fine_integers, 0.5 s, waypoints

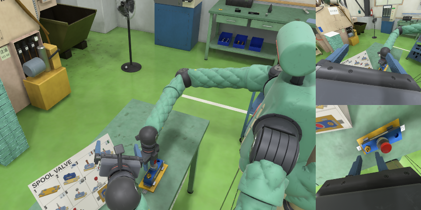R 571 177 147, 0 1 -100, -20 -98 -1, 39. L 533 458 567, 59 -78 -19, -80 -54 -27, 110. Base. Camera 174 921 1169, 34 -72 -60, -90 -43 1
57112,17684,14732,-31200,3125,25,3886,53298,45799,56688,17755,-12172,16902,11000,0,0,0

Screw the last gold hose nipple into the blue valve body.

59354,10340,22313,-31031,-4518,15,3886,53292,45757,56712,17762,-12182,16897,11000,-2,0,0
